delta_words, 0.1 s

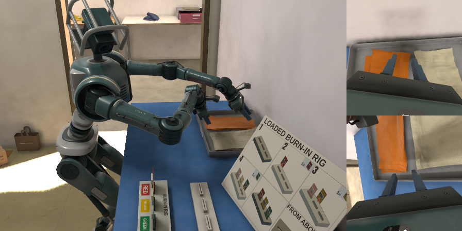R 165 653 1379, 37 82 44, 16 41 -90, 40. L 378 660 1427, 64 77 -1, -18 14 -97, 40. Base. Camera 742, 0 42 91, 100 0 0

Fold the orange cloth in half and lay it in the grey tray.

R left 26 up 30 near 33 tipnear 4 cw 1 tipleft 1 L left 16 up 34 away 26 tipnear 3 ccw 5 tipleft 3 B500500500
